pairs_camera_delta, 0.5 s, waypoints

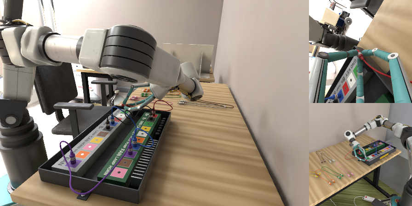R -121 10 801, -83 41 38, 50 85 19, 11, tips 0 -14 199, 9 4 199, -10 5 199. Base. Camera 346, 2 -93 -36

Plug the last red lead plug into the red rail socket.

position x=-1 y=-52 z=-33 rotation rx=-9.0 ry=+4.7 rz=-4.5 grip=-3 thumb thumb_x=+0 thumb_y=+17 thumb_z=-6 index index_x=-21 index_y=-12 index_z=-10 middle middle_x=+21 middle_y=-12 middle_z=-10 | base forward=+0 left=+0 turn_left=+0.0
